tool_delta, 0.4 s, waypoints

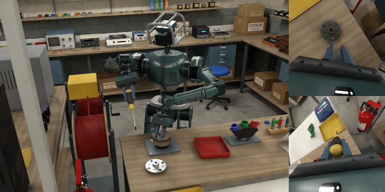R -88 561 1206, 16 74 -66, -96 27 7, 29. L 49 824 1248, -27 89 -37, -80 1 60, 24. Base. Camera 962, -1 42 91, 100 3 0

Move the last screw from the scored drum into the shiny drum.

R500500500500500500471 L437541432475499547500 B500500500
